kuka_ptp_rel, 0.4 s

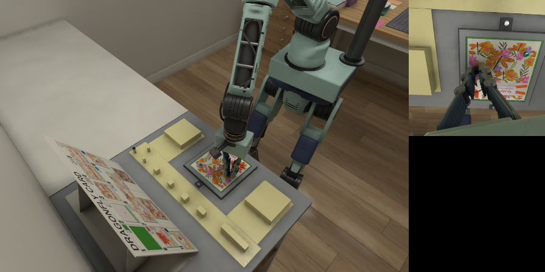R joints 12 44 18 107 -24 33 11, 508 20 33, 0 0 -100, 19 -98 0, 10. Torso joints 386. Base. Camera 967 293 778, -52 -43 -74, -64 77 0

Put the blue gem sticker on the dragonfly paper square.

PTP_REL {A1 -0.27, A2 0.84, A3 -0.38, A4 -0.31, A5 -0.25, A6 -0.56, A7 0.14}
GRIP(7.5)
